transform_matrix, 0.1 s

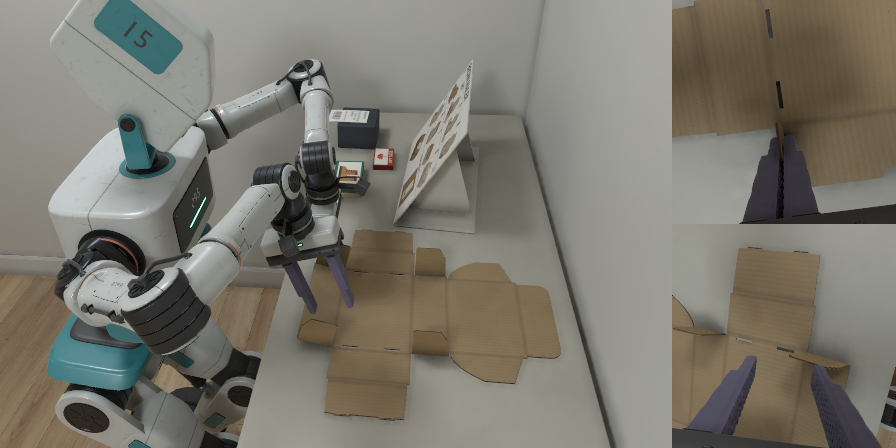R 417 -130 125, 30 0 -96, -96 0 -30, 60. L 396 100 31, 11 0 -99, -1 -100 0, 2. Base. Camera 548 -935 893, -11 80 -59, 99 12 -3
right matrix: -0.004 -0.955 0.296 0.417 -1.000 0.003 -0.001 -0.130 0.000 -0.296 -0.955 0.125; gripper: 0.060
left matrix: 0.994 -0.008 0.106 0.396 -0.008 -1.000 0.002 0.100 0.106 -0.003 -0.994 0.031; gripper: 0.002
base: 0.000 0.000 0.000

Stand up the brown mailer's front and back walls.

right matrix: -0.008 -0.956 0.295 0.417 -1.000 0.008 -0.002 -0.129 0.000 -0.295 -0.956 0.125
left matrix: 0.996 -0.009 -0.094 0.401 -0.008 -1.000 0.002 0.100 -0.094 -0.001 -0.996 0.034; gripper: 0.000
